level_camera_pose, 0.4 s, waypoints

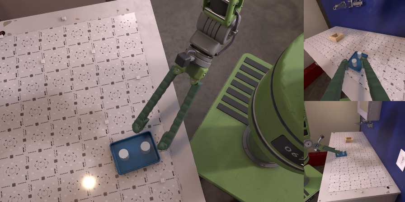R 10 817 211, -46 60 -65, -82 0 58, 56. Camera 889, 1 94 35, 100 -1 0
R502704303454560435418500558056

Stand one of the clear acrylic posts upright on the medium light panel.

R498710297453559435418500558017
